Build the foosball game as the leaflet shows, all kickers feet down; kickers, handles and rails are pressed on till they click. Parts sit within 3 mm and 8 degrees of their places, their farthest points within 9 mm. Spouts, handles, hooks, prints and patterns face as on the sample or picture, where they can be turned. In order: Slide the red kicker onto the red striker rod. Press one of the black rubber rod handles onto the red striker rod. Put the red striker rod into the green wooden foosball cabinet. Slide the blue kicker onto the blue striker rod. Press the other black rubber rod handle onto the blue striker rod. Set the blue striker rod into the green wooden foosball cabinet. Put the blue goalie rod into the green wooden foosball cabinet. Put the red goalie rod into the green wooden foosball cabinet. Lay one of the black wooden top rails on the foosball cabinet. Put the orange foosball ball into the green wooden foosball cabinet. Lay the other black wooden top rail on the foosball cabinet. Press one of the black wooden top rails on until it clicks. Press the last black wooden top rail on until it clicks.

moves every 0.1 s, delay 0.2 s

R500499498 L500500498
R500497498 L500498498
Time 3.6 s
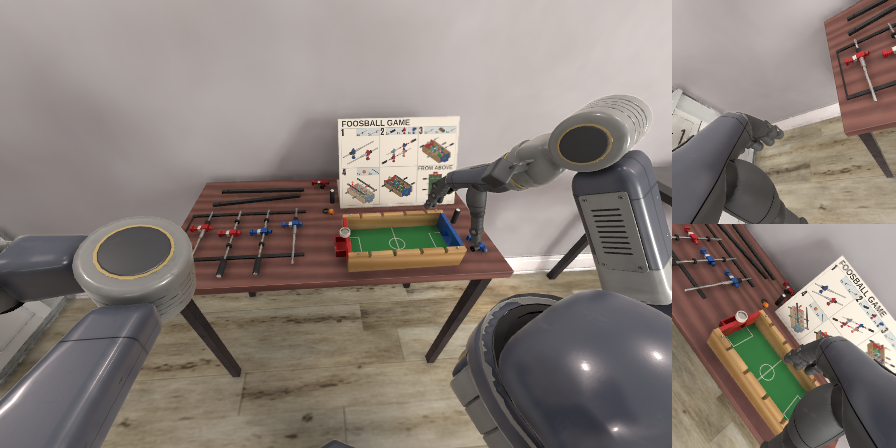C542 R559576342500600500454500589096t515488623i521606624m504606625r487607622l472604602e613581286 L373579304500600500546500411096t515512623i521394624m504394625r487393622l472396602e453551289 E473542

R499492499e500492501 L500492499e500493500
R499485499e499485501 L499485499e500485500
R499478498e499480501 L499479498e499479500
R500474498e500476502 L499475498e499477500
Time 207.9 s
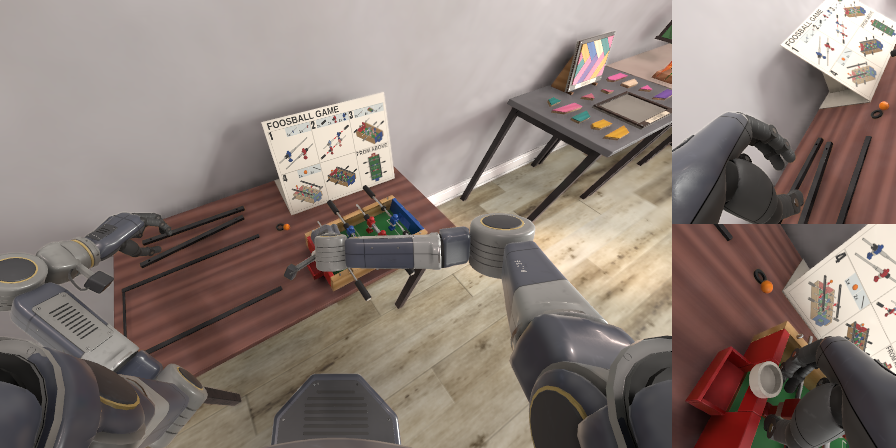C553 R499657345525596512455500589031t515524624i524570626m507570625r490540566l478539559e575588309 L399622332511592537475538411028t515475624i524431626m507432625r490460566l478461560e434627253 E500553

R501494499e500494503 L496519517494486499500
R500494499 L494522520493484499500
R500492499 L494523520493483499500
R499491498 L493523521493483500500
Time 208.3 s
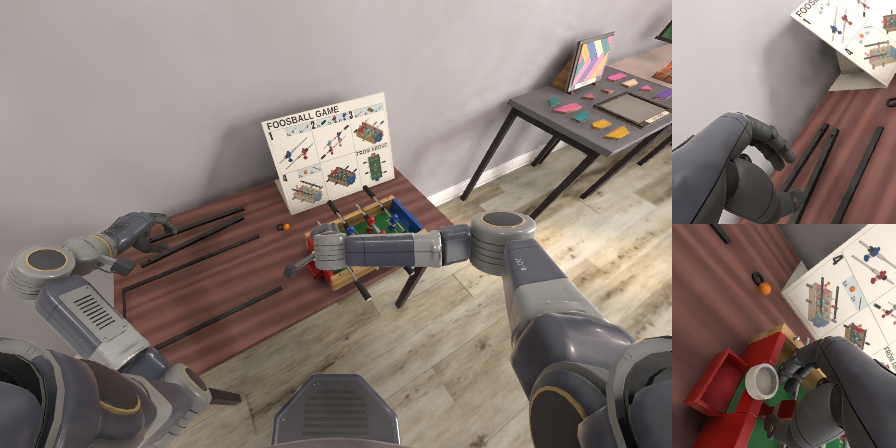C553 R498655345525596512455500589031t515524624i524570626m507570625r490540566l478539559e575587309 L397629338507595531490532406026t515473624i524432626m507433625r490460566l478461560e436627253 E500553

R499490498 L494523521493483500500
R500489499 L494523521493483499500
R500489499 L493523521493483499500
R499490498 L493523521492483500500
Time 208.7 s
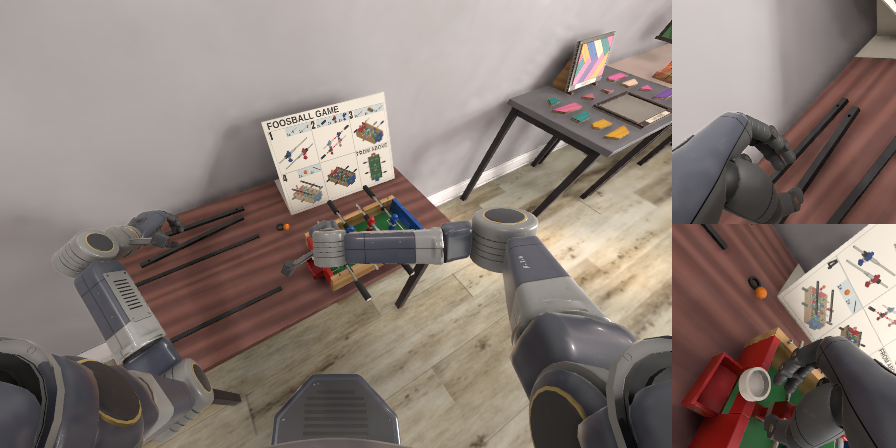C553 R498651345525596512455500589031t515524624i524570626m507570625r490540566l478539559e575586310 L393640347502598521515521403026t515473624i524432626m507433625r490460566l478461560e437627255 E500553

R499490498 L493523521493483500500
R500490499 L494523520493483499500
R500492499 L495520518494485499500
R500495498 L495516515495488500500
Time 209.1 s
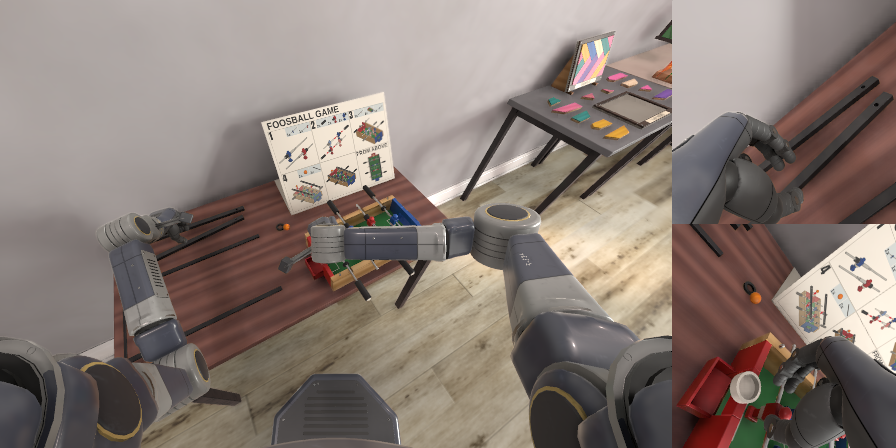C553 R497647345525596512455500589031t515524624i524570626m507570625r490540566l478539559e575584311 L390651357499600510540509409026t515473624i524432626m507433625r490460566l478461560e434625262 E500553

R500497498 L496512510496491500500
R501498499 L498507506498494500500
L500503502499497500500
R501499499
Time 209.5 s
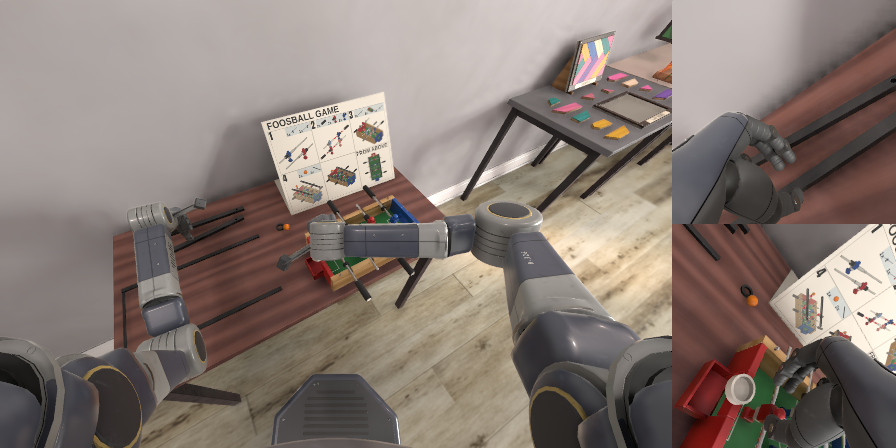C553 R497645344525596512455500589031t515524624i524570626m507570625r490540566l478539559e575583311 L387659363500600501556501417026t515473624i524432626m507433625r490460566l478461560e432622270 E500553

hold
hold
L501504499
L501510499
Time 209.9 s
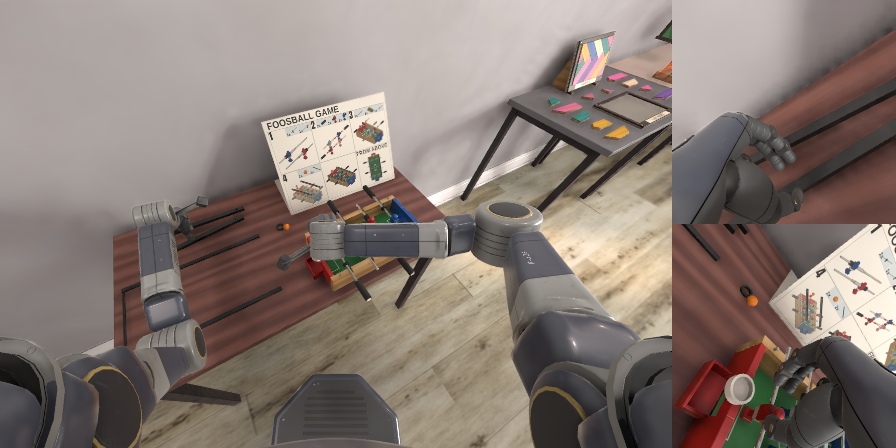C553 R497644344525596512455500589031t515524624i524570626m507570625r490540566l478539559e575583311 L387660364500600500559500419026t515473624i524432626m507433625r490460566l478461560e432621271 E500553

L501514499
L501516499
L501514499
L501509499
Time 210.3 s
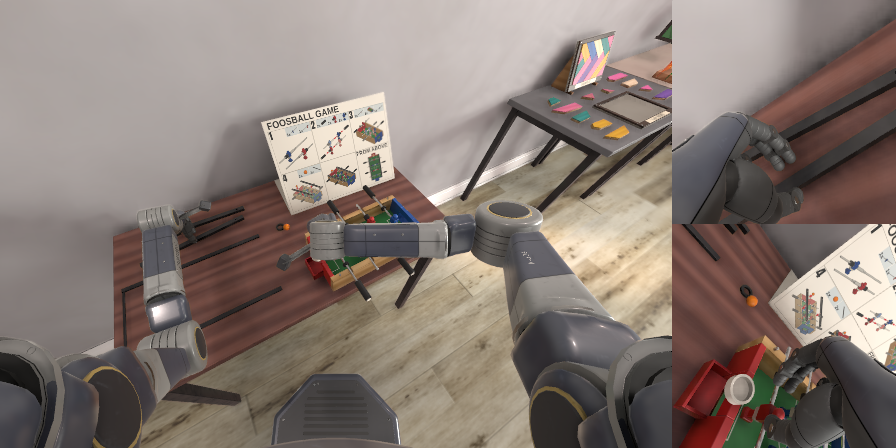C553 R497644344525596512455500589031t515524624i524570626m507570625r490540566l478539559e575583311 L387665364500600500559500419026t515473624i524432626m507433625r490460566l478461560e432621270 E500553

L501504499
hold
hold
L501501499t500496500i500505500m500504500
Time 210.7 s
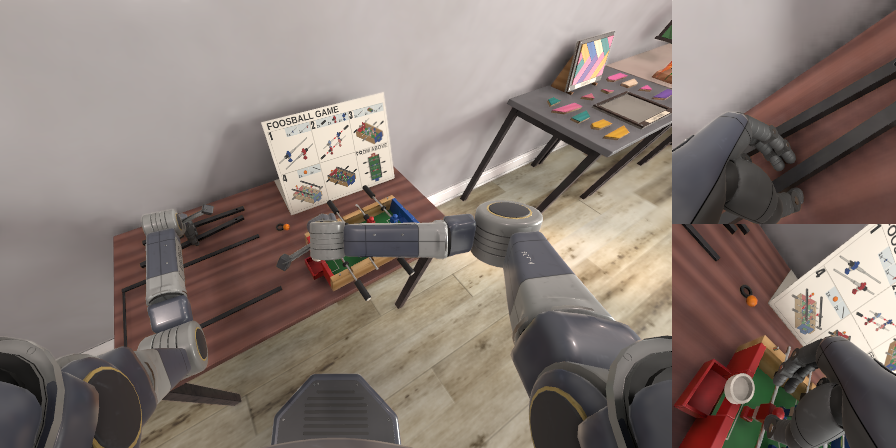C553 R497644345525596512455500589031t515524624i524570626m507570625r490540566l478539559e575583311 L387668365500600500559500419026t515473624i524433626m507433625r490460566l478461560e432622271 E500553

L501499498i500506500m500505500
Lt500495500i500506500m500505500
Lt500496500i500507500m500505500
Lt500496500i500506500m500505500
Lt500496500i500507499m500505500
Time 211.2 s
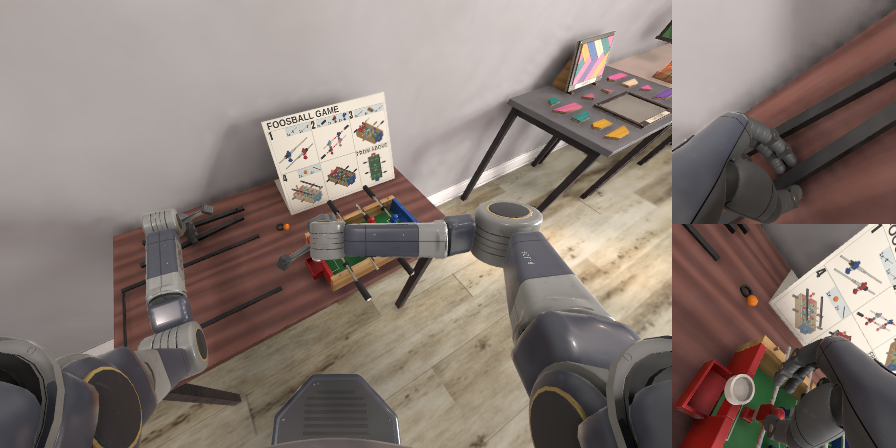C553 R497645345525596512455500589031t515524624i524570626m507570625r490540566l478539559e575583311 L387668364500600500559500419018t515470624i524437626m507437625r490460566l478461560e433622270 E500553

Lt499500500i499502499m500505500
Lt501489497i498506498m499504498r500500499l501499499
Lt502478492i498511496m499508495r500500497l501499498
Lt503470487i497515494m499511493l501500497
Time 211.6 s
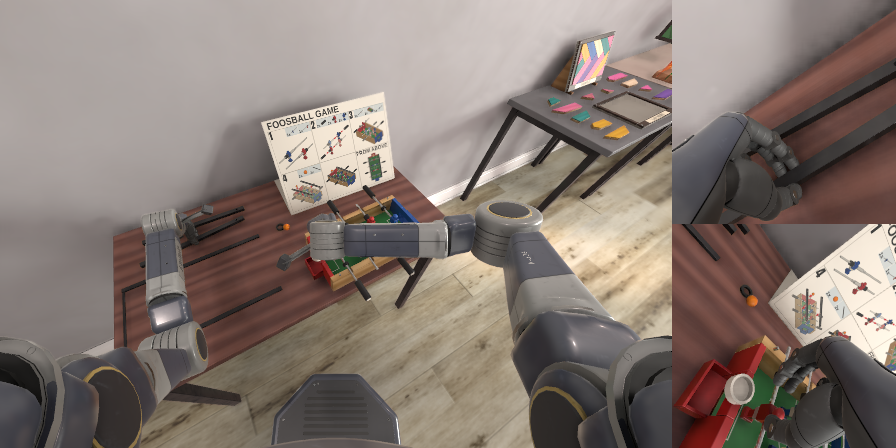C553 R497644345525596512455500589031t515524624i524570626m507570625r490540566l478539559e575583311 L387668364500600500559500419012t515469625i524442626m507442626r490460566l478461560e433622270 E500553

Lm499512494r500500497l501500497
Li497515494m499513494r500500497
Lt504473489l501501498
Li498513496
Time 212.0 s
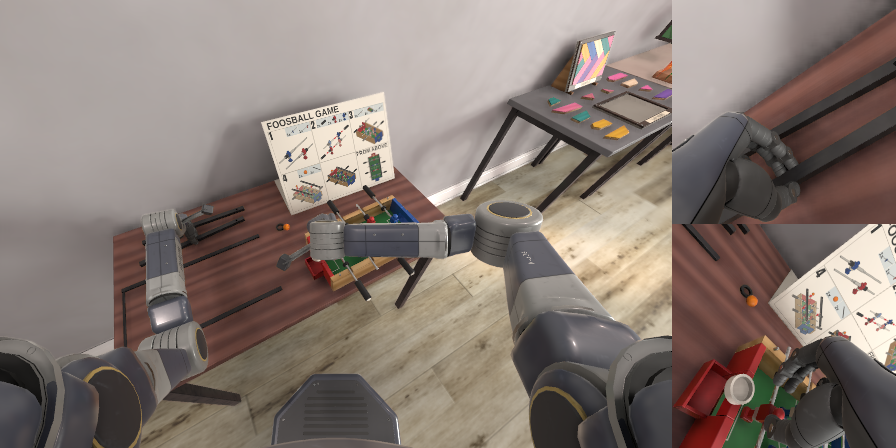C553 R497644345525596512455500589031t515524624i524570626m507570625r490540566l478539559e575583311 L387668364500600500559500419009t514466624i523442626m506441625r490460563l479461556e433622270 E500553

Li497513495
hold
hold
hold
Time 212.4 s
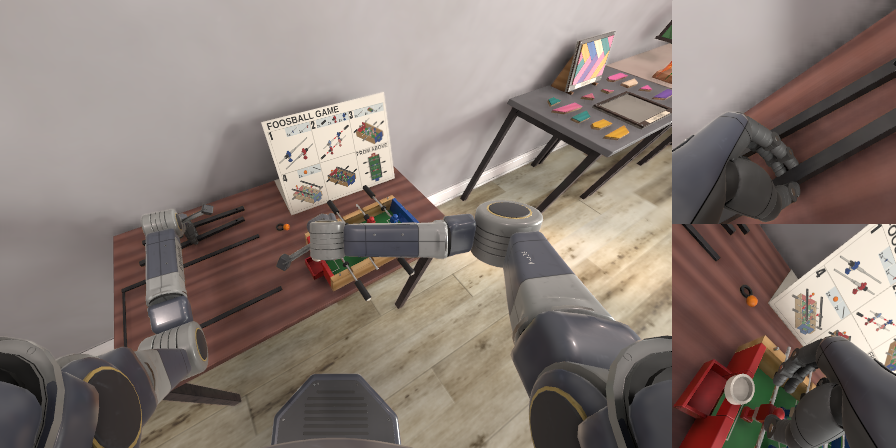C553 R497644345525596512455500589031t515524624i524570626m507570625r490540566l478539559e575583311 L387668364500600500559500419009t515466624i524442626m506441625r490460561l479462555e433622270 E500553

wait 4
L501497499
L501494499
L500487500
L500482500
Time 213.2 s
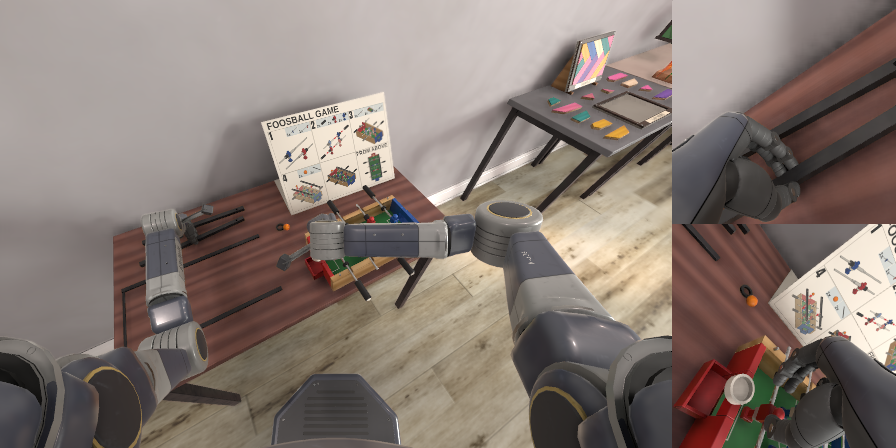C553 R497644344525596512455500589031t515524624i524570626m507570625r490540566l478539559e575583311 L387668364500600500559500419009t515466624i523442626m506442625r490460561l479462555e433622270 E500553

L501482499
L501486499
L501492499
hold
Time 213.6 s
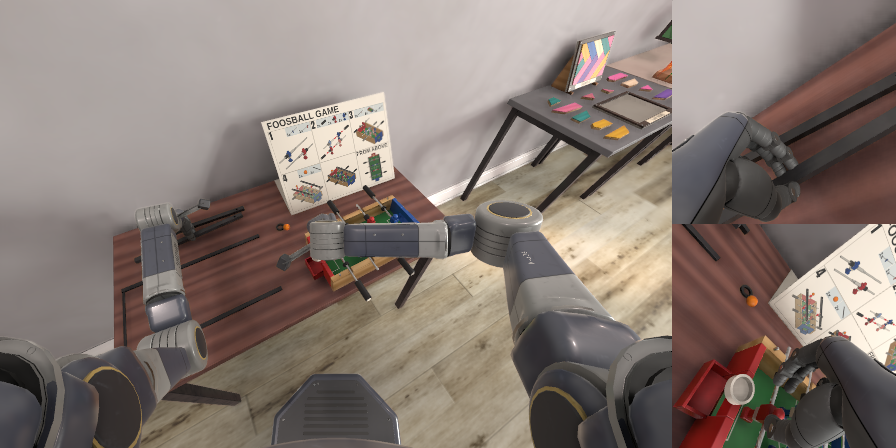C553 R497644344525596512455500589031t515524624i524570626m507570625r490540566l478539559e575583311 L387662364500600500559500419009t515466624i523442626m506442625r490460561l479462555e432621271 E500553

hold
R504498500 L506496499
R509497500e508495500 L513493497
R516495501500500501500 L523490495
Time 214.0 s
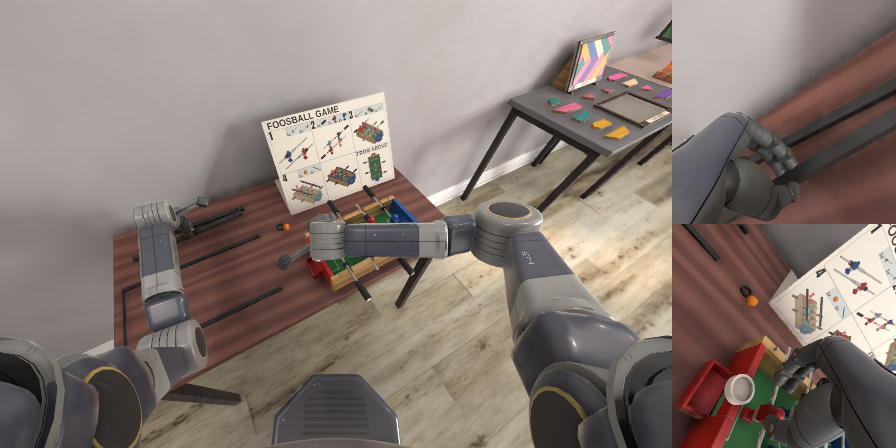C553 R497644344525596512455500589031t515524624i524570626m507570625r490540566l478539559e575583311 L387660364500600500559500419009t515466624i523442626m506442625r490460561l479462555e432621271 E500553

R522493502 L533487495500501500500
R527492503499500500500 L541483494
R530492503499500500500e527491492 L546482492500501500500
R531492503 L548483492
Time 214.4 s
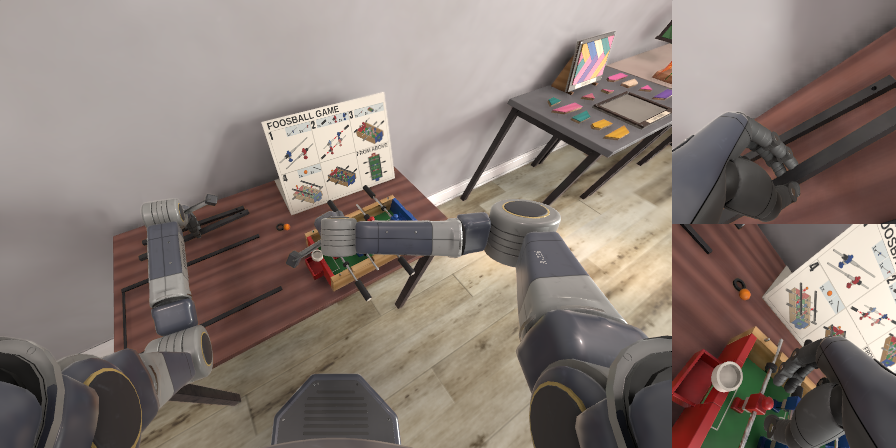C553 R503642346524596512455500589031t515524624i524570626m507570625r490540566l478539559e581581310 L397656363500600500558500419009t515466624i523442626m506442625r490460561l479462555e436623268 E500553

R532492504 L548484492
R532494503 L548484493500501500500
R532495503499500500500e525491486 L548485492
R532496502e525490485 L549486492
